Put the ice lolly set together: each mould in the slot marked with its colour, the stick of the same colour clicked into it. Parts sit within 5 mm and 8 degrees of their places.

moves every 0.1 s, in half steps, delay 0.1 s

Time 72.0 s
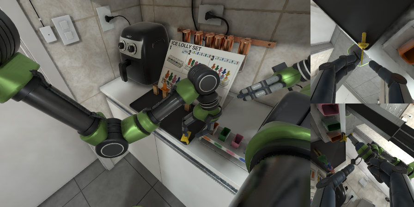C541 R570579342409541494475434429036t500473646i512526646m488526647e551544276 L530619336464593497592535484030t500524645i512477646m488477646e459598320

hold
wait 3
R493496498
hold
hold
hold
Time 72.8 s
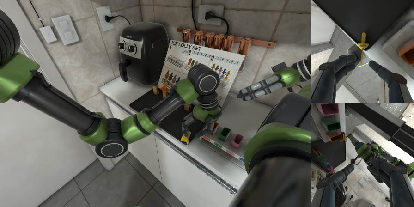C541 R570579342409541494475434429036t500473646i512526646m488526647e550545276 L530619336464593497592535484030t500524645i512477646m488477646e459598320

L489522497t500496500i500503500m500503500
L480542496499500501500t500495500i500504500m500504500
L475554496
L479548498t500495500i500504500m500504500
L485534498t500495500i500504500m500504500
L490520498t500495500i500504500m500504500
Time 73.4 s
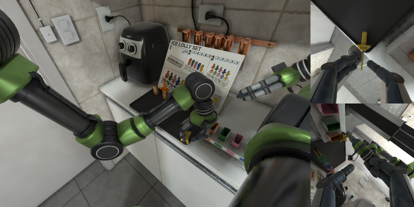C541 R570579342409541494475434429036t500473646i512526646m488526647e550545276 L527626336463593496592536483020t500519645i512481646m488481646e454600319

Lt500495500i500504500m500504500
Lt500495500i500504500m500504500
Lt500495500i500504500m500504500
Lt500495500i500504500m500504500
Lt500495500i500504500m500504500
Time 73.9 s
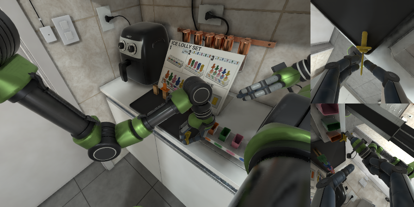C541 R570579342409541494475434429036t500473646i512526646m488526647e550545276 L527629336463593496592536483007t500511645i512487646m488487646e452600319

Lt500496500i500504500m500504500
Lt500500499i500505500m500499500
Lt500496498i500502499m500502499
L499486499t500492496i500504498m500506498
L499466499t500488495i500506497m500509497
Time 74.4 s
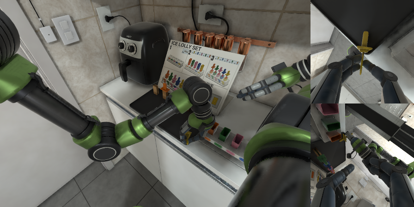C541 R570579342409541494475434429036t500473646i512526646m488526647e550545276 L526628336463593496592536483002t500509645i512491647m488489647e452600319

L501440499497506494500i500507497
L507420502494516484500i500508497
L514422506489532470500
L521438508485546457500
L525456510484554447500
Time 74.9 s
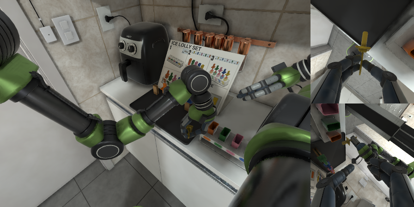C541 R570579342409541494475434429036t500473646i512526646m488526647e550545276 L528617336470595496593528475000t500507645i512490647m488490647e455600320

L526468508486556440500
L528470510486556434500
L528468510488552430500
L528466510489550429500
L528466507489548426500
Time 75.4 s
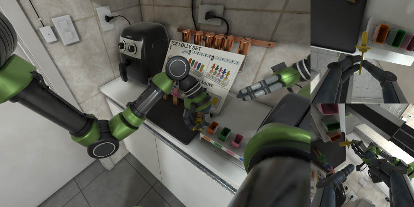C541 R570579342409541494475434429036t500473646i512526646m488526647e550545276 L535610338509599490579487440000t500506645i512490647m488490647e448601322

L528468501491546425500
L527470497491544422500
L524470491491540422500
L523470487490536420500
L522470486488530419500
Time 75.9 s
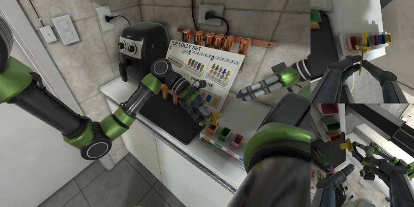C541 R570579342409541494475434429036t500473646i512526646m488526647e550545276 L542603338553581474538450422000t500506645i512490647m488490647e440603322

L519470485486524416500
L513472491484516417500
L509472495484508420500
L504476502485502433500t500491496i500509496m500509496
L501482504487498450500
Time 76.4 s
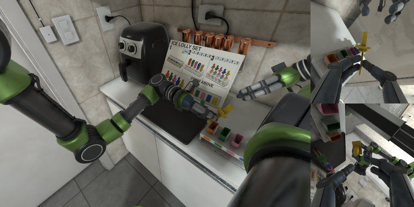C541 R570579342409541494475434429036t500473646i512526646m488526647e550545276 L546597335582537457490434425000t500506645i512490647m488490647e435604320

L498488504492496467500
L499492501
hold
hold
hold
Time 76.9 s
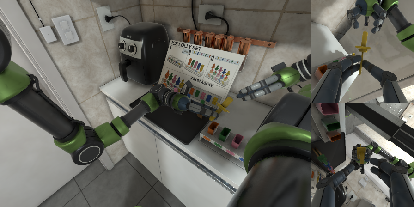C541 R570579342409541494475434429036t500473646i512526646m488526647e550544276 L547594336589514457476434429000t500507645i512491646m488490646e434605319

R478508493497508494500t500504500i500496500m500496500
R458516489495514491500t500505500i500495500m500495500
R444524489496514493500t500505500m500495500
R447520492t500505500i500495500m500495500
R459514494t500505500i500495500m500495500
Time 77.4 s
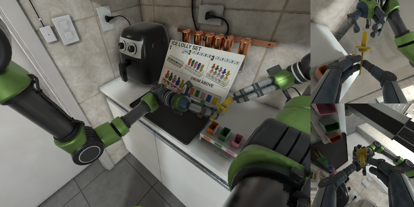C541 R565581341410544498469434432028t500477646i512522646m488522647e545557273 L547594336589514457476434429000t500507645i512491646m488490646e434605319

R475510496t500505500i500495500m500495500
Rt500505500i500495500m500495500
R493502498500500500500t500505500i500495500m500495500
Rt500505500i500495500m500495500 L499498499
R497498497t500505500i500495500m500495500
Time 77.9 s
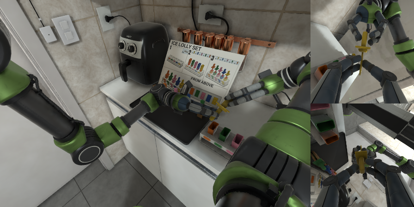C541 R560583341410544499468434432013t500485646i512515647m488515647e542563271 L547594336589514457476434429000t500507645i512491646m488490646e434605319

Rt500501500i500495500m500495500
Rt500506497i500496498m500495498
Rt500515493i500490495m500490495
Rt500523488i500484492m500484492
Rt500523488i500483492m500483492
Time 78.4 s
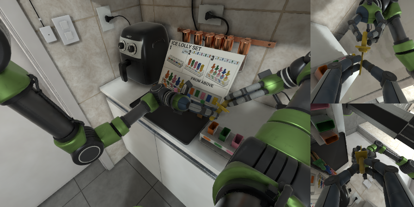C541 R560583341410544499468434432007t500487645i512512646m488512647e541563271 L547593336589514457476434429000t500507645i512491646m488490646e434605319

hold
R500498497t500521489
R501498499
hold
hold
Lt500492497
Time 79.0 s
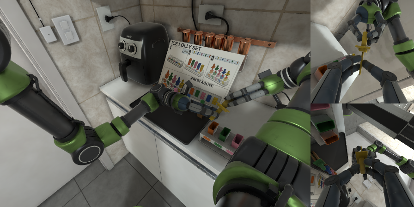C541 R560584341410544499468434432006t500489645i512512646m488511646e542563271 L547593336589514457476434429000t500507645i512490646m488490646e434605319

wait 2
L496498498t500494498i500506498m500505498
R501496499 L490498501t500499499i500501499m500501499
R514486504499502499500 L476496509t500501500i500499500m500499500
R529478509495506494500 L454494518t500503500i500498500m500498500
R544484504485516484500 L425488536497498503500t500504500i500497500m500497500
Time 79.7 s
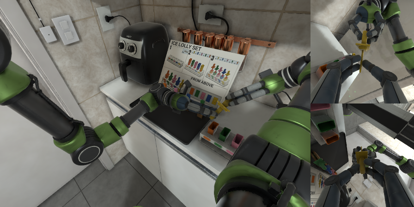C541 R561583341410544500467433433006t500489645i512512646m488511646e542562272 L545593337589514457476434429002t500508645i512489647m488489647e433605319

R548500494474528472500 L400480550494496508500t500507500i500495500m500495500
R548518481467542460500 L382472561488492522500t500508500
R544528474464552454500 L372466565480488537500i500497500
R540532467466558453500 L367460564471482548500i500498500
R534532463468562453500 L365456563465476553500
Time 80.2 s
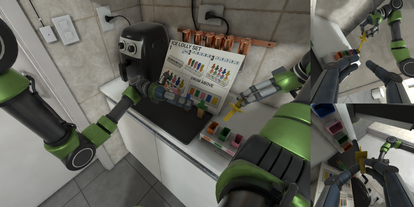C541 R572585340424564510438433458006t500489644i512512646m488511646e543562271 L524589349589523460489426433016t500517645i512484647m488483647e426605315

R530532459472566455500 L365452560460472555500
R525530456477568454500 L365448560460470555500
R524526452481568452500 L367444559461466552500
R521520449485568454500 L367442556461464549500
R520512444490568453500 L373444550462460545500
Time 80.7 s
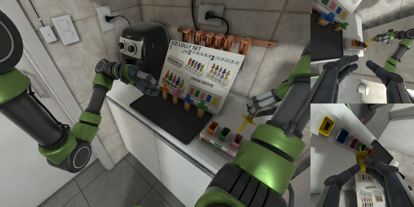C541 R579592332458587525411455505006t500489644i512512646m488511646e533575266 L496580362583546468531415457017t500518645i512483647m488483647e423606312

R520504439492570453500t500520490i500482492m500483492 L382448542465462539500
R520496433497570452500 L406458531472466531500
R520490430501568450500 L431468519479474522500
R519490429502562452500 L460480509488484514500
R516494431504556456500
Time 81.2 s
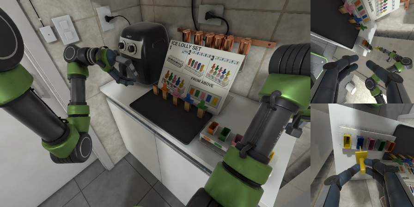C541 R585592319504595532415486551006t500489644i512512646m488511646e522587259 L476571370577559476557419485017t500518645i512483647m488483647e423605318

R511506447503540468500 L494494500497498503500
R506516465502526479500
R502516482
R499512490500506494500
R499506493
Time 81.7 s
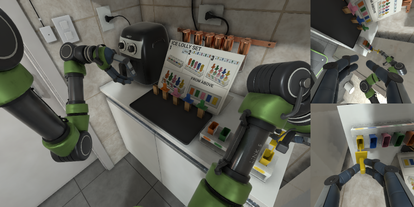C541 R587594311529591530428500569006t500489644i512512646m488511646e513594253 L475571370576560476559420488017t500518645i512483647m488483647e423605319

R499502496
hold
hold
R500506494504492504500
R503518492508486509500
R502536490508488509500
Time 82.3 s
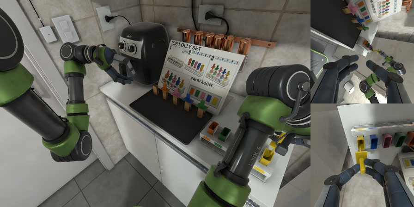C541 R587595311528591531427499568006t500489644i512512646m488511646e513594252 L475571371576560476559420488017t500518645i512483647m488483647e423605319

R502552493505492506500
R499564496
R497566497
R497556497
R497540497
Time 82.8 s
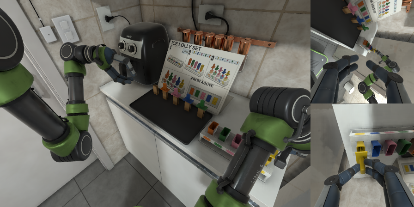C541 R588606310523591535424495564006t500489644i512512646m488511646e510597247 L475571370576560476559420488017t500518645i512483647m488483647e423605319

R500536497
R500530497i500481491
R500528497
R499526499
R499520499
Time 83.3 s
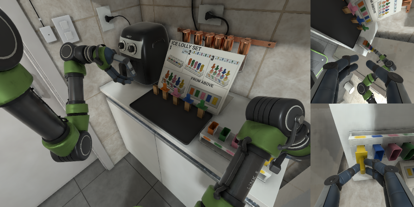C541 R587611310523590535424495564006t500489644i512512646m488511646e508598245 L475571371576560476559420488017t500518645i512483647m488483647e423605319

hold
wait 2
R499510496t500515494i500486494m500487495
R499508496t500505498i500495498m500495498
R499506496t500499500i500501500m500501500
R499500496t500498500i500502500m500502500
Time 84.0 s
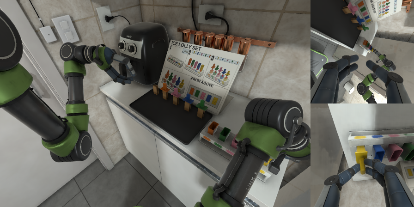C541 R587612310524590536424495564006t500489644i512512646m488512646e508598245 L474571371576560476559420488017t500518645i512483647m488483647e423605319

R497482494t500497500i500503500m500503500
R495454491t500496500i500504500m500504500
R491420490t500487500i500512500m500512500
R486402494500496500500t500487501m500512500
R472414528497478503500i500509500
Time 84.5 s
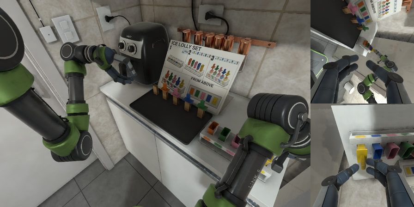C541 R587607309523591535424495564019t500482645i512518646m488518646e509598246 L475571371576560476559420488017t500518645i512483647m488483647e423605319

R458440567494456505500
R444474599491440508500
R439498615491432508500t500499500 L499500499
R433514620494430508500
R430520620497430506500
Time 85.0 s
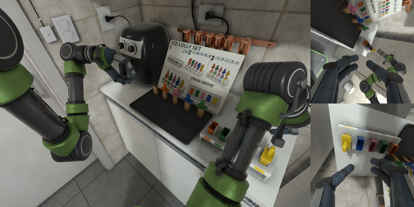C541 R578596323510593536409494540038t500472645i512527646m488527646e513593255 L475571371576560476559420488017t500518645i512483647m488483647e423605319

R429520618498430504500
R428516620501430504500
R429512621504428502500
R429508621506428500500
R429504621509428498500
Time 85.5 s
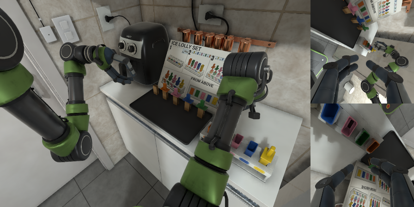C541 R564600348489594533401491492038t500472645i512527646m488527646e512588264 L474571371576560476559420488017t500518645i512483647m488483647e423605319

R426500621511430498500
R426496621516432497500
R426498618517436495500
R430508607517444495500
R437520592514456495500
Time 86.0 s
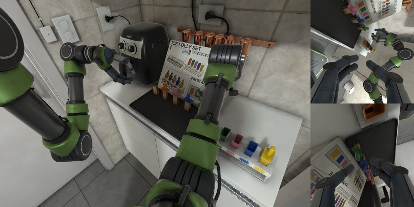C541 R549600373475592530417495445038t500472645i512527646m488527646e512581275 L474571371576560476559420488017t500518645i512483647m488483647e423605319

R453528564511472498500
R468528540507484499500
R484522518
R493512507
hold
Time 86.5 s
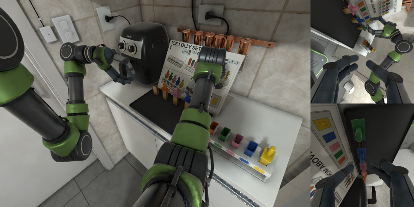C541 R539605387470591529431500428038t500472645i512527646m488527646e511576281 L474571371576560476559420488017t500518645i512483647m488483647e423605319

hold
hold
R493522504t500504500i500496500m500496500
R487542512t500505500m500495500
R481552515499500501500t500505500i500496500
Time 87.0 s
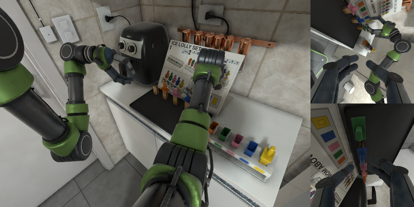C541 R539606388470591530431501428037t500472645i512527646m488526646e510577281 L474571371576560476559420488017t500518645i512483647m488483647e423605319

R482546513t500505500i500496500m500495500
R488530508t500505500i500496500m500495500
R493518504t500505500i500496500m500495500
Rt500505500i500496500m500495500
Rt500505500i500496500m500495500
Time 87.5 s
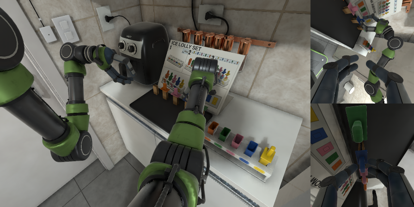C541 R536615391469591529431500428022t500481645i512520646m488519646e509576282 L474571371576560476559420488017t500518645i512483647m488483647e423605319

Rt500505500i500496500m500495500
Rt500505500i500496500m500495500
Rt500505500i500496500m500495500
Rt500501500i500496500m500499500
Rt500499500i500495500
